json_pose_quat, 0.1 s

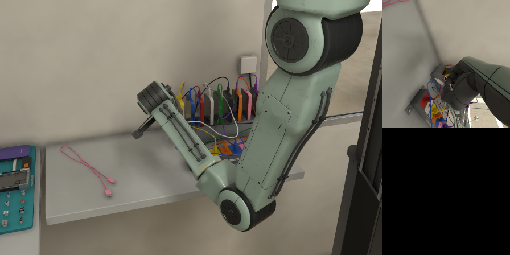R 298 -499 979, -51 -29 -81, 38 -92 10, 0, tips 22 49 128, 25 63 130, 8 55 75, -14 52 67. Camera 285 672 1612, -2 -88 -47, -100 2 -1
{"arm": {"position": [0.298, -0.499, 0.979], "rotation": [0.104, 0.935, 0.170, -0.293], "gripper": 0.000, "thumb": [0.022, 0.049, 0.128], "index": [0.025, 0.063, 0.130], "middle": [0.008, 0.055, 0.075], "ring": [-0.014, 0.052, 0.067]}}

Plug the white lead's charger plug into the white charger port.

{"arm": {"position": [0.249, -0.510, 0.982], "rotation": [0.142, 0.880, 0.172, -0.420], "thumb": [0.027, 0.078, 0.107], "index": [0.031, 0.037, 0.109], "middle": [0.008, 0.054, 0.075]}}
